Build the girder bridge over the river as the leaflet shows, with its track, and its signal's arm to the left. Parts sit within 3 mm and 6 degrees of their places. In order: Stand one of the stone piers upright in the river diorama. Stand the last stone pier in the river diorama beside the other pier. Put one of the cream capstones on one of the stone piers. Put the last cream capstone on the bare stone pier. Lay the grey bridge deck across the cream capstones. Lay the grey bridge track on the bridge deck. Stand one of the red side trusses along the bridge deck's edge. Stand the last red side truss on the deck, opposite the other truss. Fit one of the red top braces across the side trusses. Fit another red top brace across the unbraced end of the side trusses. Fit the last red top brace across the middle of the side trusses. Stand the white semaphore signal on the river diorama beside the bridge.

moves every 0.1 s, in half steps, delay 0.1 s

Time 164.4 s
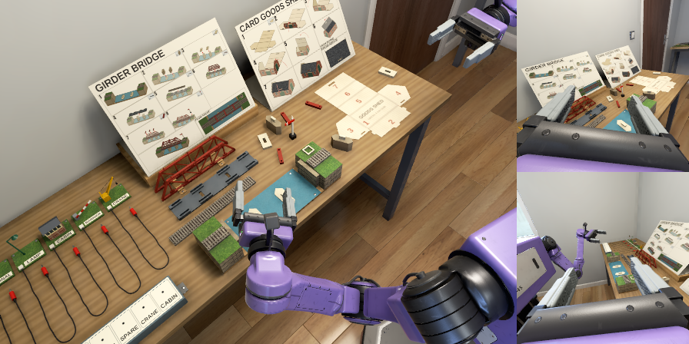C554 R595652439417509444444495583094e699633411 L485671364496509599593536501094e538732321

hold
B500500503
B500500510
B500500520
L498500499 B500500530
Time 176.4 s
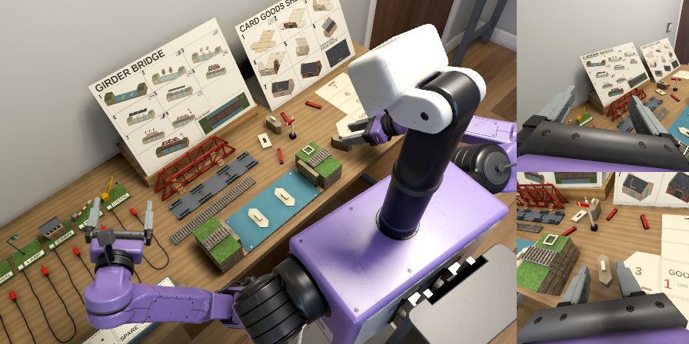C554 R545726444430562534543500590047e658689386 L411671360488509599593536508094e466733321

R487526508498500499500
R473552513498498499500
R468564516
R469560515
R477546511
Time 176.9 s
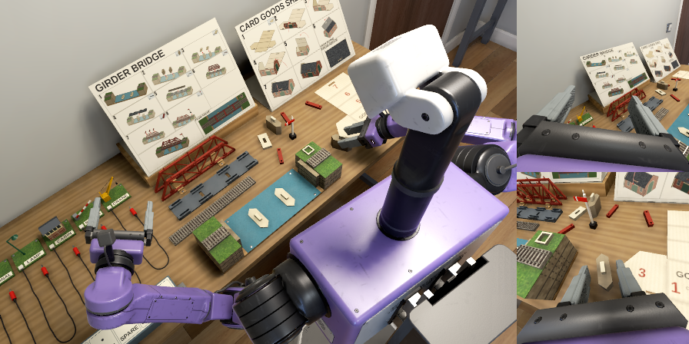C554 R542732446430563533543500590047e656687393 L411671360488509599593536508094e466733321

R485532507
R492518504
hold
hold
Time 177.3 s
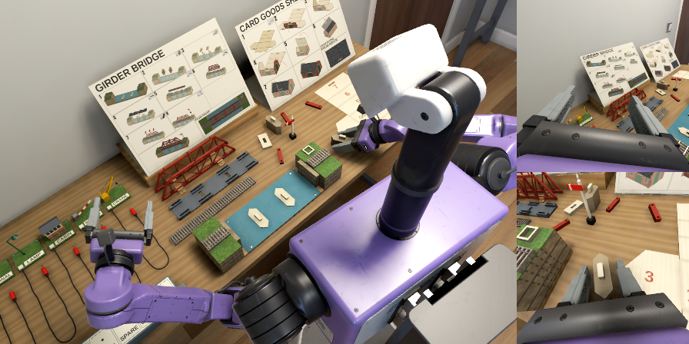C554 R539738447430563533542500591047e654685399 L411671360488509599593536508094e466733321

R500502500500500500464
hold
hold
hold
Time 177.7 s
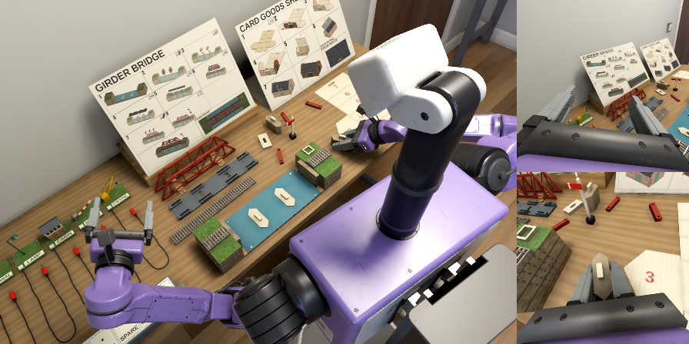C554 R539738447430563533542500591028e653685399 L411671360488509599593536508094e466733321

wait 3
Re497476515
Re495460524
R500500500e494450528
R500490500e495458521
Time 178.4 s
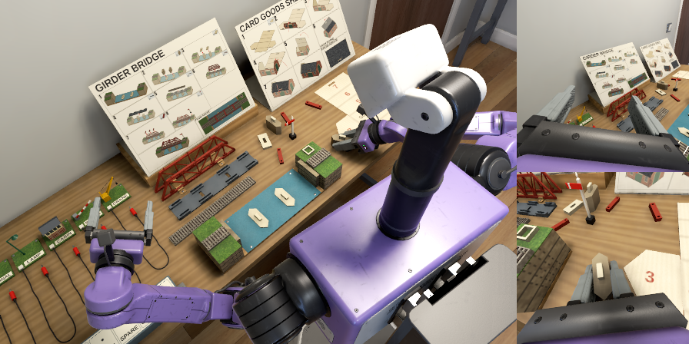C554 R539738447430563533542500591028e653682401 L411671360488509599593536508094e466733321

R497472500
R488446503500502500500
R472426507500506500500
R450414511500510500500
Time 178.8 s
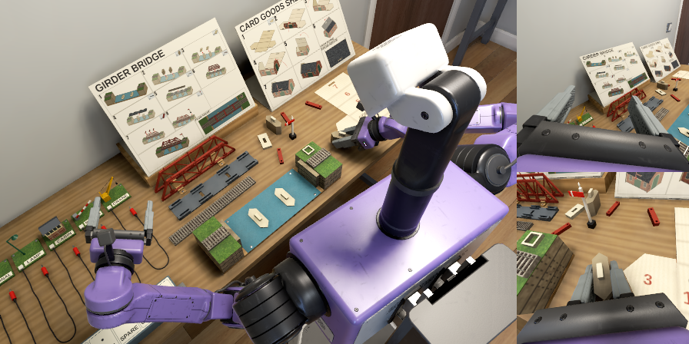C554 R538734448430563533543500590028e653677403 L411671360488509599593536508094e467732321

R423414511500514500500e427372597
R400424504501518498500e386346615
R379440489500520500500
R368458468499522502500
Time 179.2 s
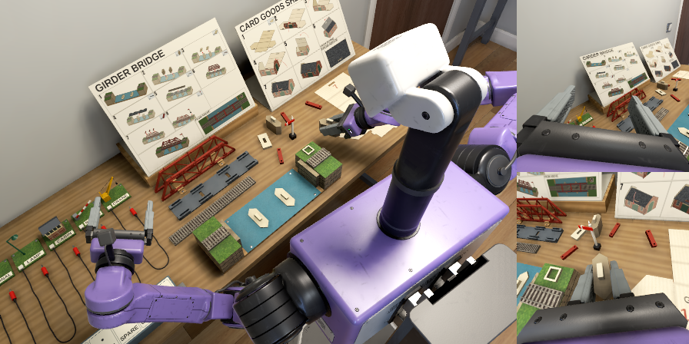C554 R526721450434564539550499586028e644661415 L411671360488509599593536508094e467732321

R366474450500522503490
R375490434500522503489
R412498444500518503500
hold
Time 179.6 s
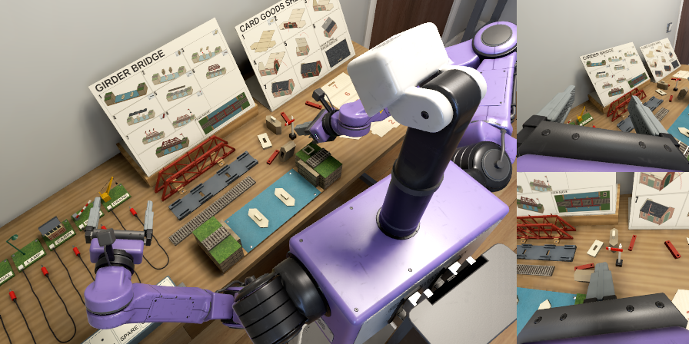C554 R506717442439564547560499580000e617646430 L411671360488509599593536508094e467732321

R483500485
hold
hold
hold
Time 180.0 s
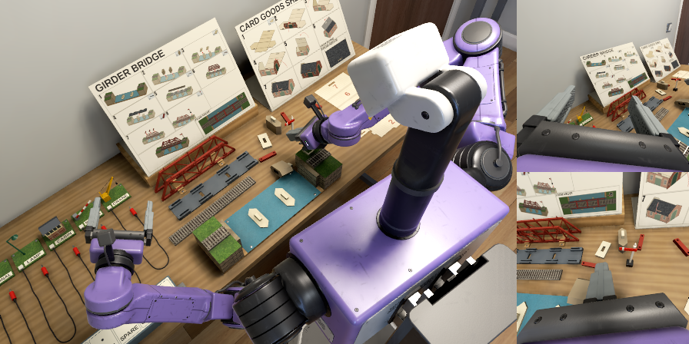C554 R502717439440563549563500578000e607644433 L411671360488509599593536508094e467732321

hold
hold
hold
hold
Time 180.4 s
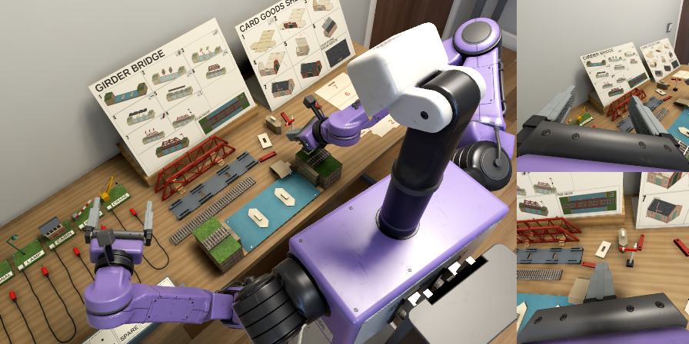C554 R502717439440563549563500578000e607644433 L411671360488509599593536508094e467732321

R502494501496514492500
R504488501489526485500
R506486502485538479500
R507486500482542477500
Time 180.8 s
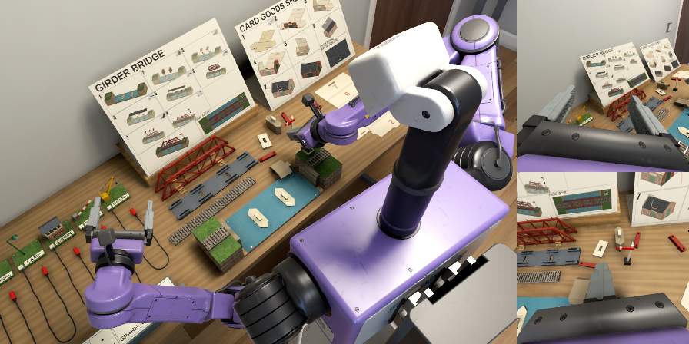C554 R502716440447567551569499572000e604642433 L411671360488509599593536508094e467732321

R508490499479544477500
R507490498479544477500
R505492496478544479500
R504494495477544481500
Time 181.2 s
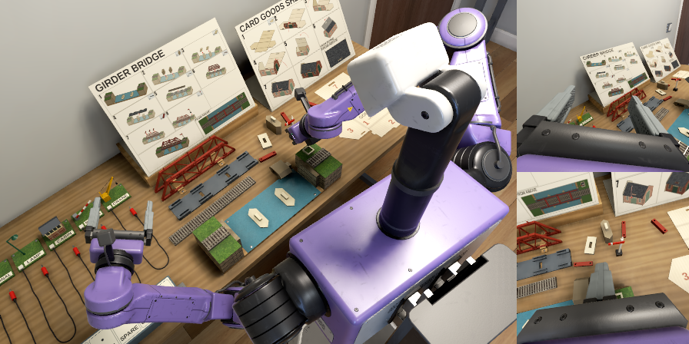C554 R504714440471579553586496552000e593635431 L411671360488509599593536508094e467732321

R500496493476544482500
R499500492475542484500
R499502492473542486500
R498506489472542487510
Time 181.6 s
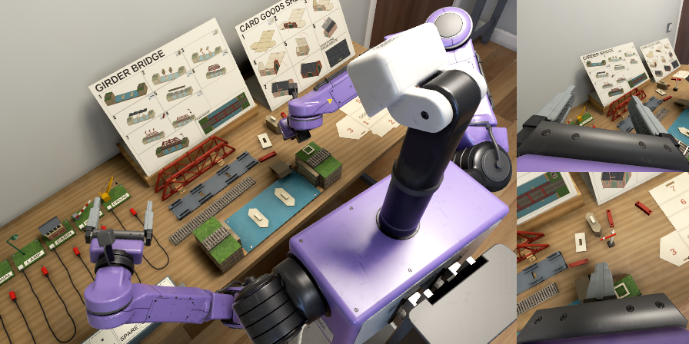C554 R504714439489587548594494533000e586634430 L411671360488509599593536508094e467732321

R498508489472544487507
R498508489471544489503
R498510489471544492500
R498510489470542493510
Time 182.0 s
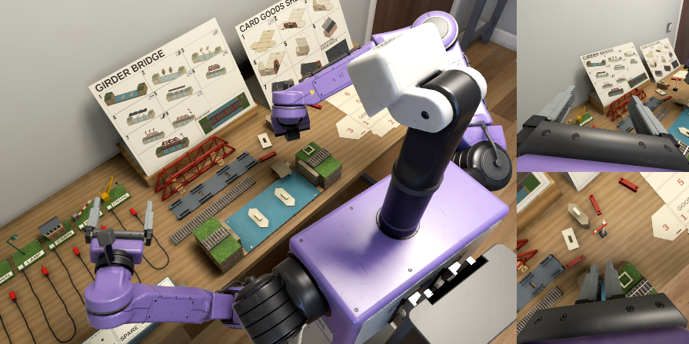C554 R503715437505594534599491511013e580636430 L411671360488509599593536508094e467732321

R498510489472542494500
R497510488471542496509
R497510488470544498500
R497510488470544500510
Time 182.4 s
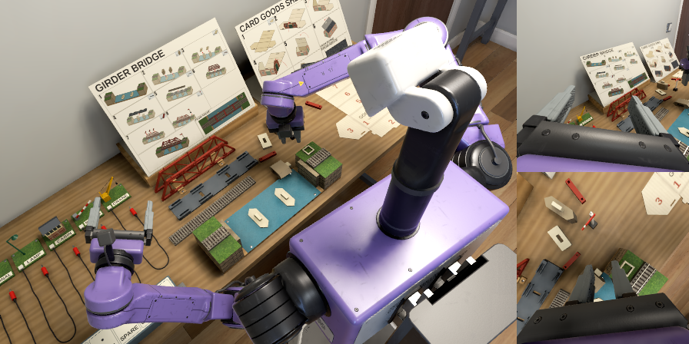C554 R503717435514598516599488489032e576639431 L411671360488509599593536508094e467732321

R495508489470544500500
R495510489470544503510
R494508488469542505500
R492510487471542506510
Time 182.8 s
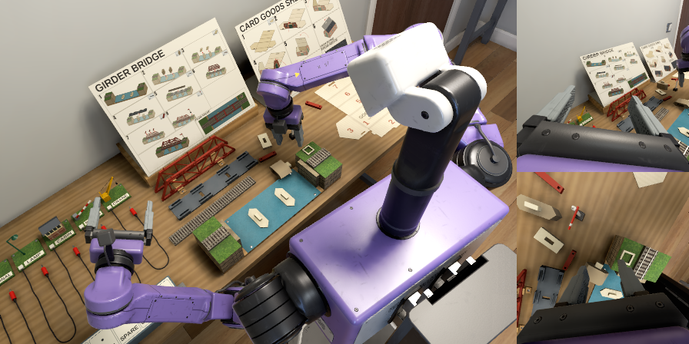C554 R502718433515599496593485467052e576644433 L411671360488509599593536508094e467732321

R491510489471542509500
R491508489471544509511
R491510489472544512500
R490510490473544513509
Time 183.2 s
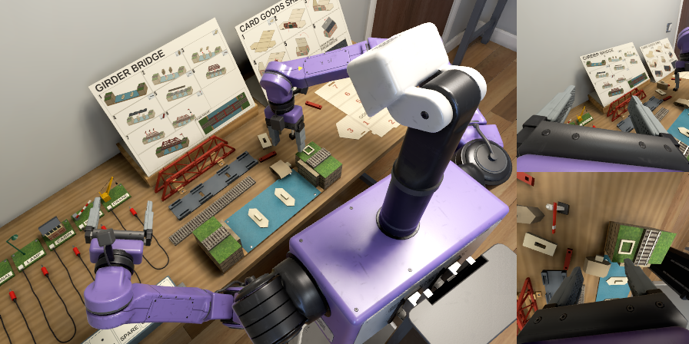C554 R501720431507597478584482449073e578650435 L411671360488509599593536508094e467732321

R488510489475544514500
R487510491474542516500
R487508491475544517500
R489510492474542518500
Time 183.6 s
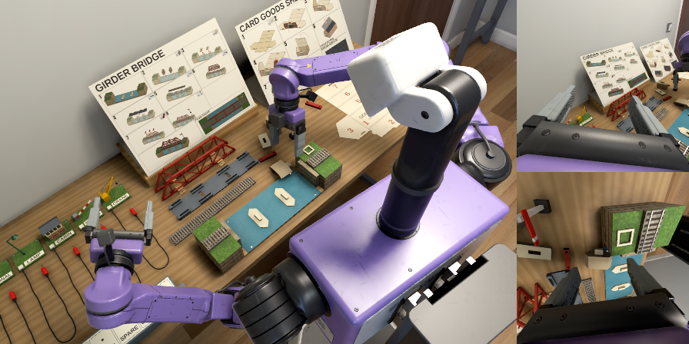C554 R499721430493593464571479433082e584656437 L411671360488509599593536508094e467732321

R487514491477542518500
R486516492480538517500
R490514493485528514500
hold
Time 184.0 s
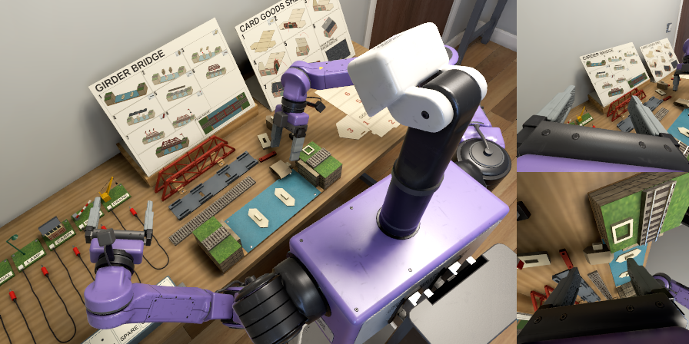C554 R497723428475586456556476421082e591663438 L411671360488509599593536508094e467732321

hold
hold
hold
R493526492501500498500
R487550483
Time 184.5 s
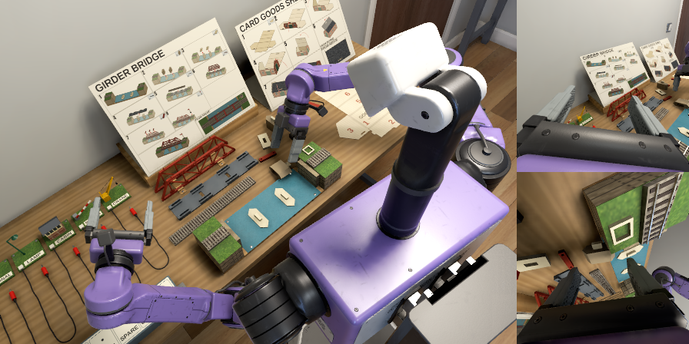C554 R496724428471585455553476419082e594665438 L411671360488509599593536508094e467732321

R485564479
R485560479
R489548485
R494534488
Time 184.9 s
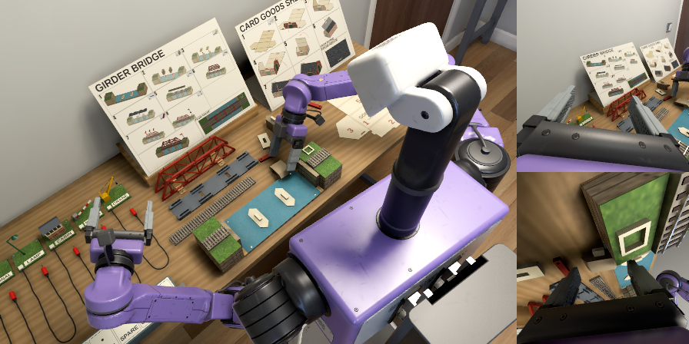C554 R494732425471585456553476419082e591669438 L411671360488509599593536508094e467732321

R498520493
hold
hold
R500502500500500500473
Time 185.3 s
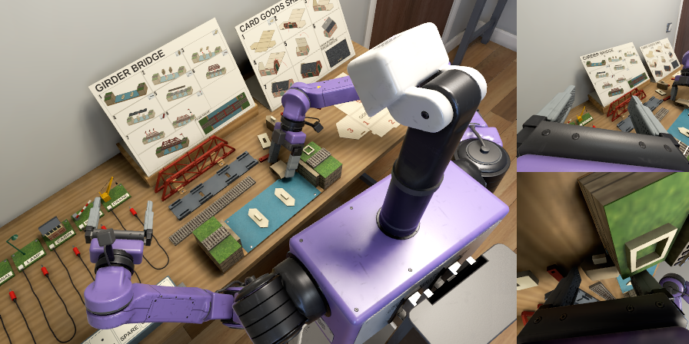C554 R493737424471585456553476419082e590671438 L411671360488509599593536508094e467732321

hold
R500500500
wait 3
R496484502503496500500
R492468504504490498500
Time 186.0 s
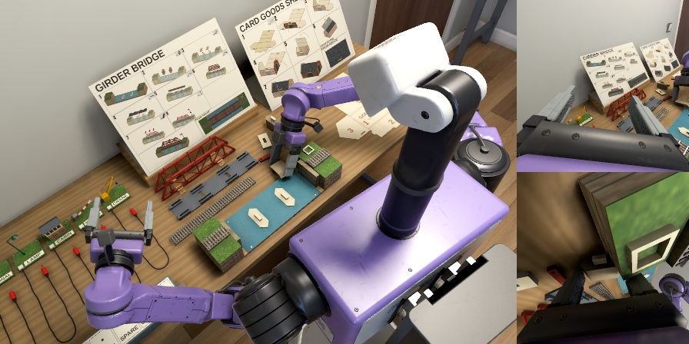C554 R493737424471585456553476419067e590671438 L411671360488509599593536508094e467732321

R492462501508478493500
R494468495511466488500
R497476488515458486500
R496482485517454487500
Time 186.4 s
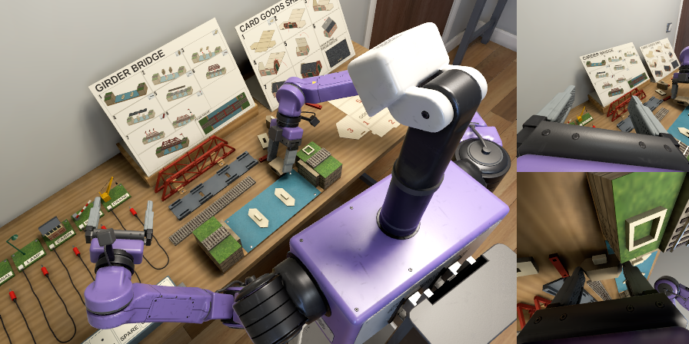C554 R492732424478587456560477424067e586667438 L411671360488509599593536508094e467732321

R499486484517452487500
R499490484518452489500
R499492484520452490500
R499492484520452490500
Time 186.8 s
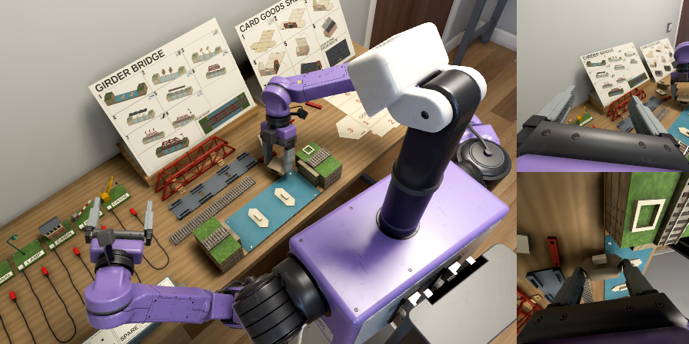C554 R492730422495592461577478439067e576662436 L411671360488509599593536508094e467732321

R499494484521452491500
R498494486520452493500
R498494489521452495500
R498494489521452495500
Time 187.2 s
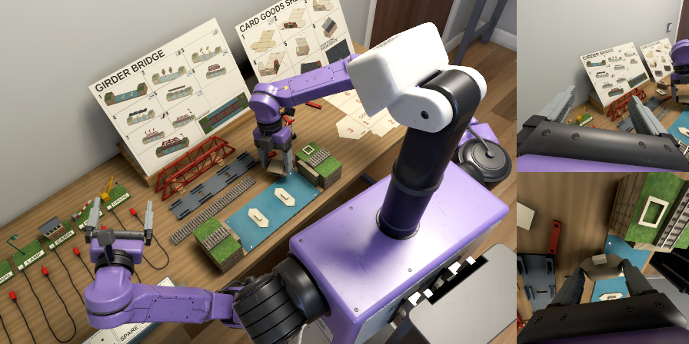C554 R492729419509596472589480459067e568656433 L411671360488509599593536508094e467732321

R498496489521452498500
R497496488523452499500
R497496488522452501500
R495496489522452501500
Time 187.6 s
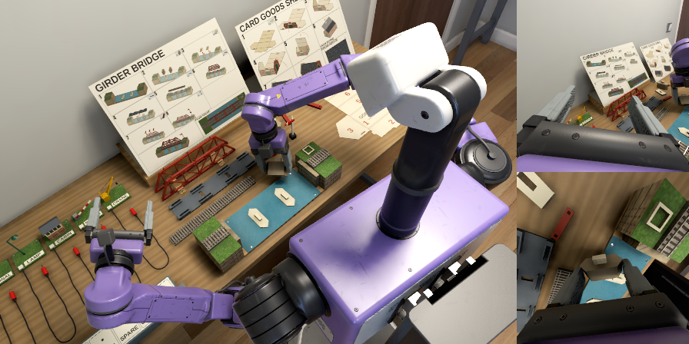C554 R491728417516598489597482485067e562650430 L411671360488509599593536508094e467732321

R494496491520452503500
R493496490522452504500
R493498490521452505500
R493498490521452508500
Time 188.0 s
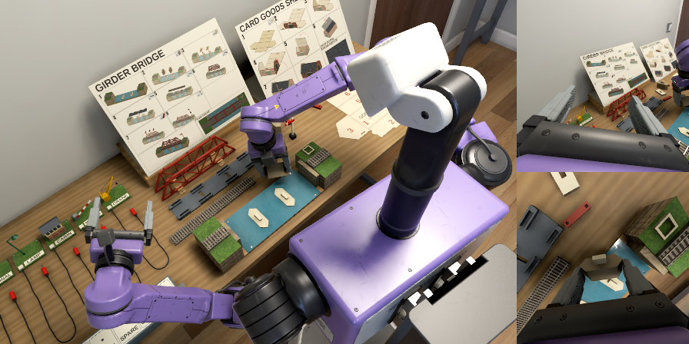C554 R490728416516599503598484507067e560647428 L411671360488509599593536508094e467732321

R491498489520452510500
R491496489520452510500
R489496487519452511500
R489496487519452511500
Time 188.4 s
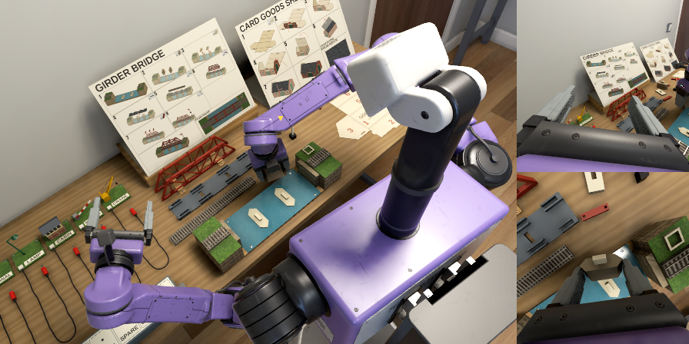C554 R489727414509598518594486531067e559644426 L411671360488509599593536508094e467732321

R489496487518454513500
R489498487515454513500
R488498486514452515500
R488496486513452517500
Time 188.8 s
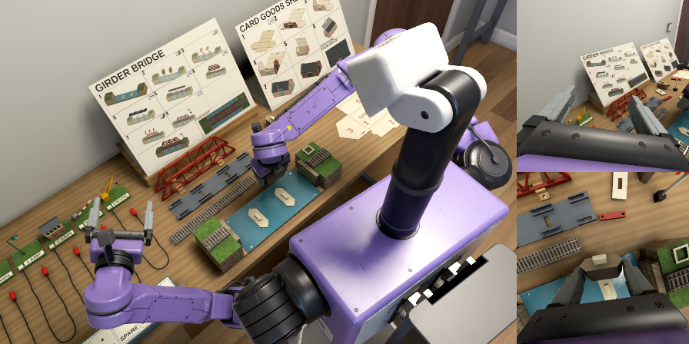C554 R487727412496596529584488553067e561641426 L411671360488509599593536508094e467732321

R487496483513452517500
R489496482511452518500
R487498481511452518500
R487498481510452520500
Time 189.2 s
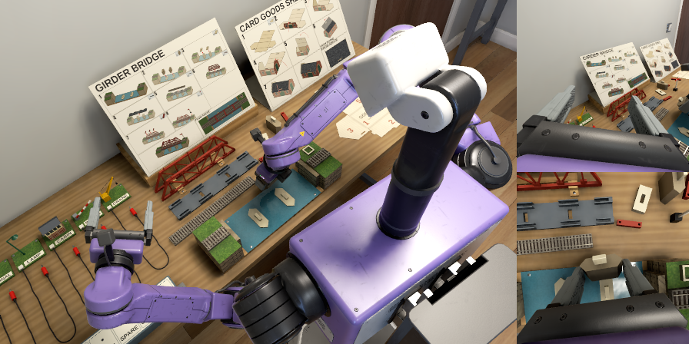C554 R485727410479592532568490573067e564639427 L411671360488509599593536508094e467732321

R487498481509452521500
R488498479507452520500
R489498477506452522500
R488496476505452521500
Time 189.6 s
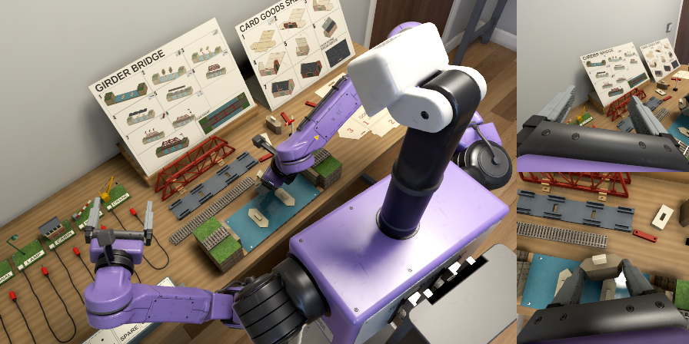C554 R483726407461587529547492588067e569640429 L411671360488509599593536508094e467732321

R489496475504452522500
R489498475502452521500
R489500475499452522500
R490498473499452522500
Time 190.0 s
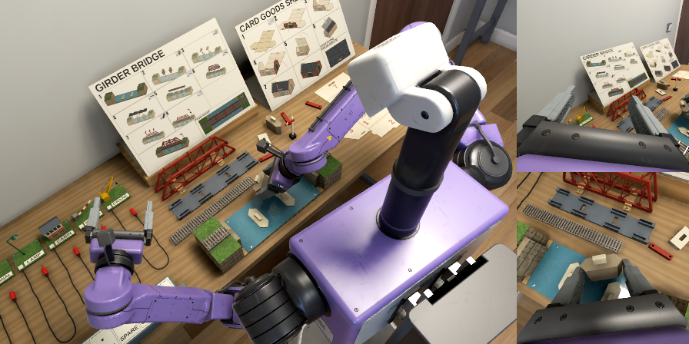C554 R481726403444581519523494597067e575643432 L411671360488509599593536508094e467732321

R490498473496452522500
R491498471496452522500
R492500470495452521500
R492500470495452521500
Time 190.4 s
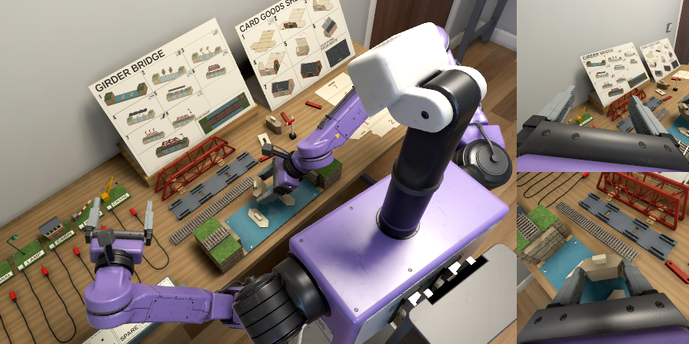C554 R479726398432574501497496600067e582647435 L411671360488509599593536508094e467732321

R492500470492452521500
R494500468492452521500
R495502466490452520500
R496502465489452519500
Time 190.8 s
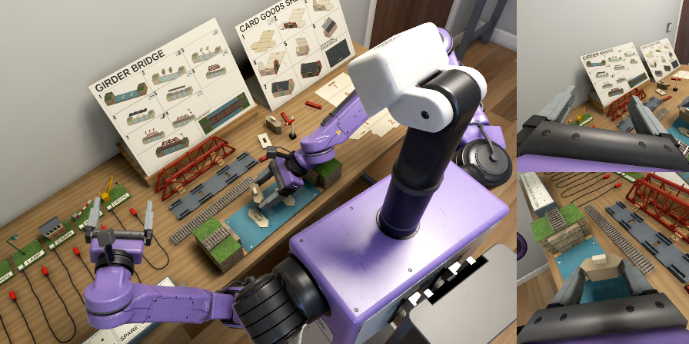C554 R478726394427565479471498596067e585649436 L411671360488509599593536508094e467732321

R496504465487452518500
R496508468485452517500
R498516469488460513500
R497522473490468510500
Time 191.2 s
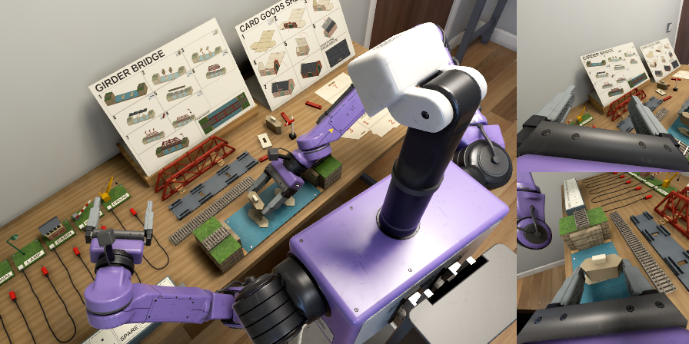C554 R477727388429556456447499585067e578644433 L411671360488509599593536508094e467732321

R500520480
R500512490498490503500
hold
hold
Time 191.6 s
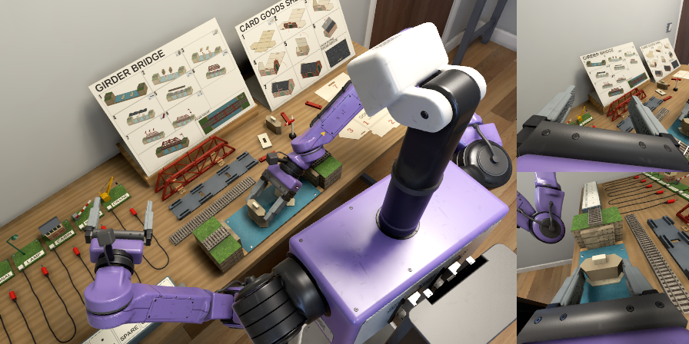C554 R477730385434550444436500577067e573645432 L411671360488509599593536508094e467732321

R501500498
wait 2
R500504500502500501500
R500508500
R500512500
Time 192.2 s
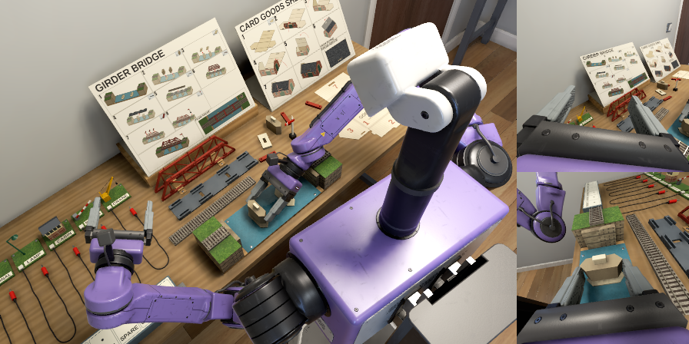C554 R477730384434550444435500576067e573646432 L411671360488509599593536508094e467732321

R500514500
R500518500
R500518500
hold
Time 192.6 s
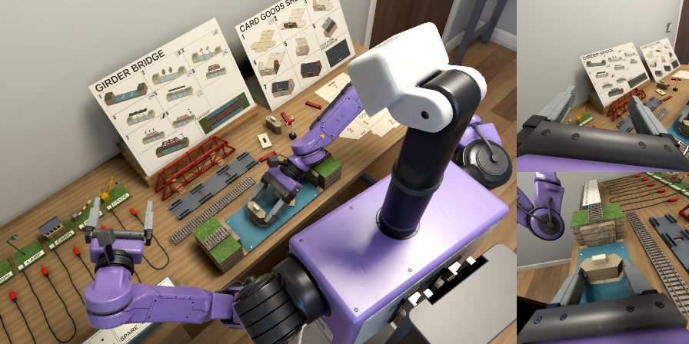C554 R477732384434551444435499576067e572648433 L411671360488509599593536508094e467732321

hold
hold
R500504500501500498515
hold
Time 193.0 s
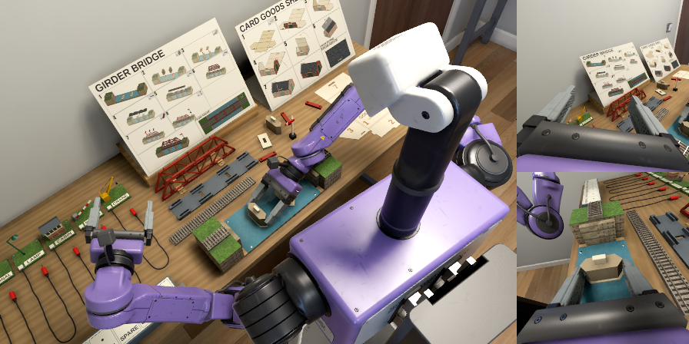C554 R477734384434550444435499576067e572649433 L411671360488509599593536508094e467732321

hold
hold
hold
hold
R510480507
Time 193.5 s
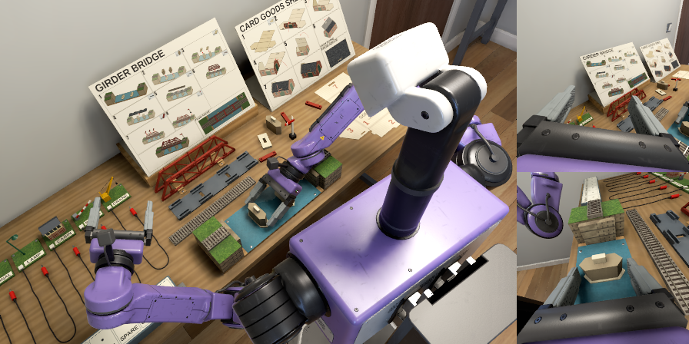C554 R477734384434551444435500576082e572649433 L411671360488509599593536508094e467732321

R517464520500500500494
R526450546501500498500
R530448574502500497481
R531452604504500495500
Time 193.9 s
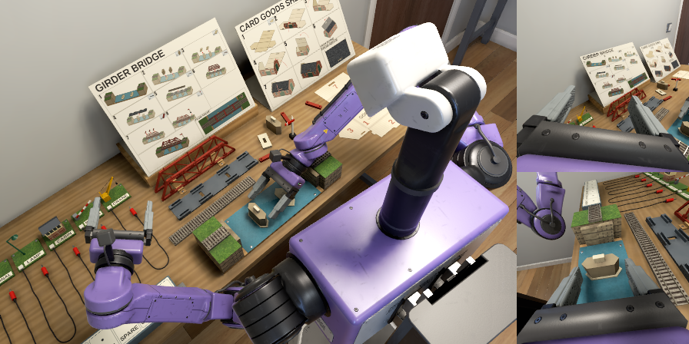C554 R480729388434551445435500576062e574644432 L411671360488509599593536508094e467732321

R529456623505500494485
R528462634506498492500
R528464642507498490500
R527470646510498490500
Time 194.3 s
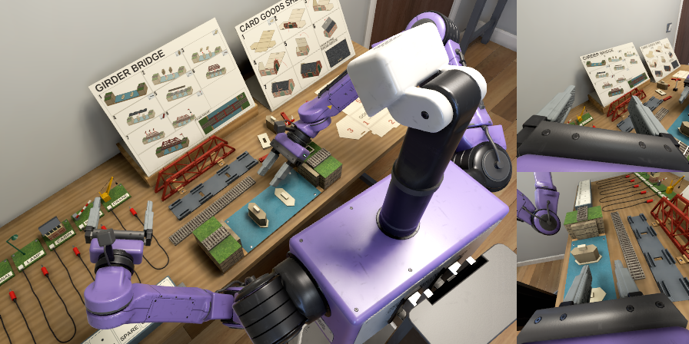C554 R485721410437555446435500576042e579632428 L411671360488509599593536508094e467732321

R527472646510498490500
R524476646510498490500
R523478645508500489500
R522482647508500489500
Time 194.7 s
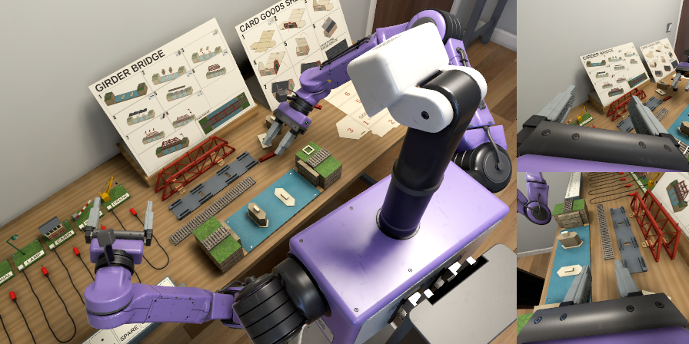C554 R488717431440561448434499575042e578631427 L411671360488509599593536508094e467732321

R522484647507500490500
R519486647509498491500
R517492643508498493500
R509506630506500495500
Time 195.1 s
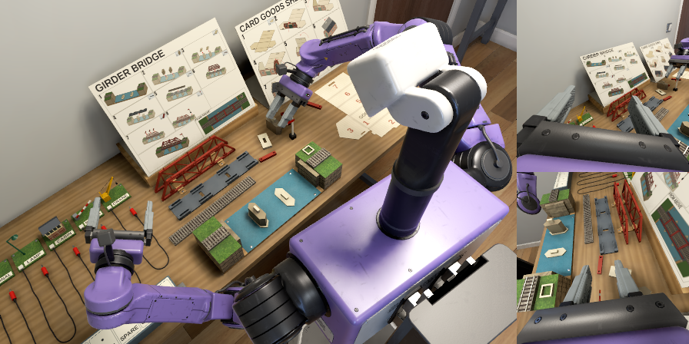C554 R492714455444566450434500575042e575636429 L411671360488509599593536508094e467732321

R503518608
R499520569
hold
hold
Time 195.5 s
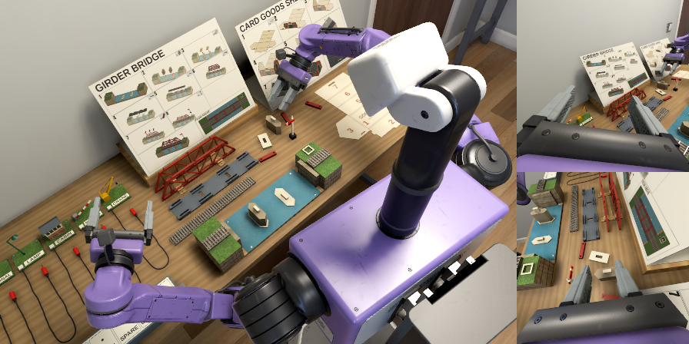C554 R493717471445568451434500575042e569651433 L411671360488509599593536508094e467732321

R499500502
hold
hold
hold
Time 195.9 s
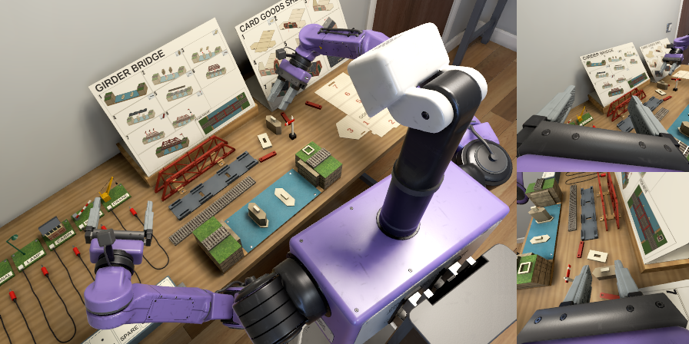C554 R493717472445568452434500575042e568653433 L411671360488509599593536508094e467732321

R490526493
R482550484
R478564479
R477558481
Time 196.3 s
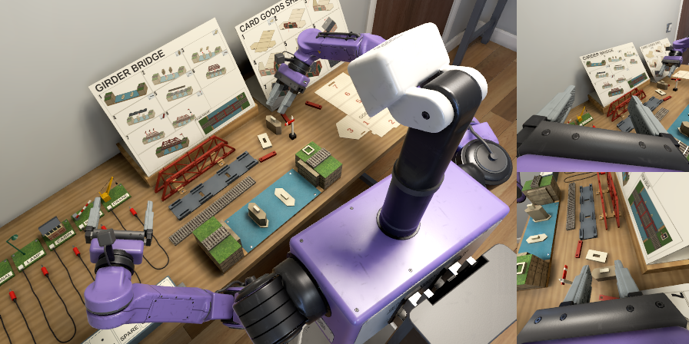C554 R491721470445568452434500575042e567654433 L411671360488509599593536508094e467732321

R482546484
R487532488
R493520492
hold
